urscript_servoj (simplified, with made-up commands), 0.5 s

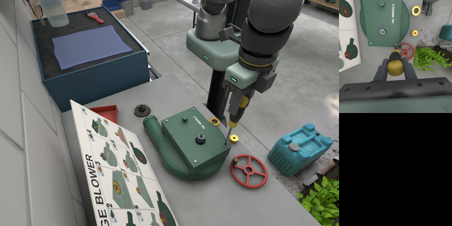R joints -80 55 -54 56 41 85 121, 398 552 290, 0 0 -100, -99 -12 0, 32. Torso joints 583. Camera 704 757 629, -32 -59 -74, -87 50 -2
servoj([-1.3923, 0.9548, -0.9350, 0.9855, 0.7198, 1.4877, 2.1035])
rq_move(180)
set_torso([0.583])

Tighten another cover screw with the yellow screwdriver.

servoj([-1.3822, 0.9425, -0.9109, 0.9772, 0.6961, 1.4912, 1.9944])
rq_move(255)
